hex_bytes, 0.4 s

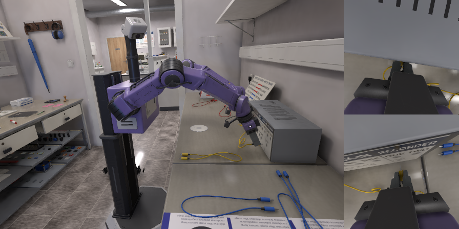R 369 420 803, 42 91 -6, -13 0 -99, 11. L 428 424 1025, 41 91 -6, -15 0 -99, 11. Base. Camera 486, -2 31 95, 100 6 0

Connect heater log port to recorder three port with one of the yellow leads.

800800800800800800FFF7A78047D8800800800FFF800800800
